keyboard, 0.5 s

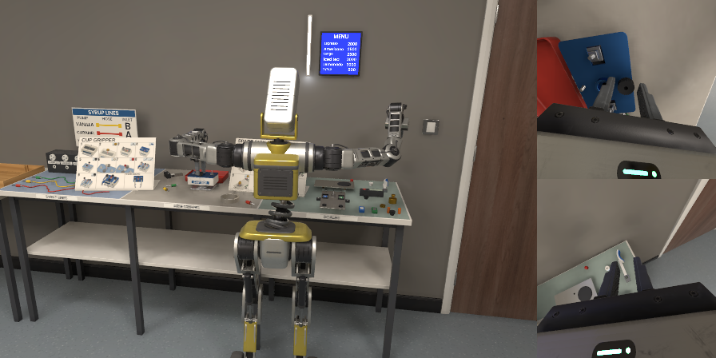R 679 407 2167, 30 72 63, 90 0 -43, 24. L -363 628 2203, -1 100 0, -51 0 -86, 39. Base. Camera 1591, 0 29 96, 100 -1 0

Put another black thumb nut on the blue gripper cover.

L> d15 r31 s8 k1 q2 l2
